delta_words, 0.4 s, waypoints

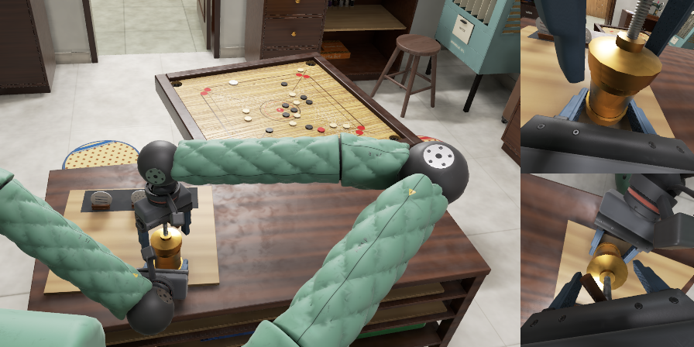R -151 794 745, 0 100 0, -76 0 -65, 89. L -151 878 744, 0 42 91, 100 0 0, 67. Camera 904, 4 63 78, 100 -7 0

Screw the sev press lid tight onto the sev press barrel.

R left 1 cw 8 close 36 L right 0 tipaway 0 close 9
